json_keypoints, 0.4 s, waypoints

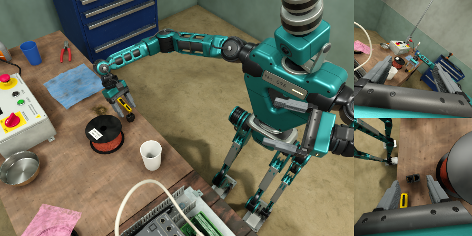R 387 -509 65, -3 49 -87, 100 5 0, 61. L 371 76 449, 30 -95 -7, -87 -30 38, 94. Camera 836 173 964, -48 -42 -77, -66 75 0
{"right": {"points": [390.6, -567.8, 169.4, 346.9, -510.8, 65.0, 428.0, -506.6, 64.9]}, "left": {"points": [335.4, 190.0, 457.7, 321.7, 58.6, 471.1, 421.2, 93.2, 427.4]}}

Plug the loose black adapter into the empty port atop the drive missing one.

{"right": {"points": [389.6, -556.7, 127.2, 345.6, -494.9, 25.7, 426.8, -490.6, 25.7]}}
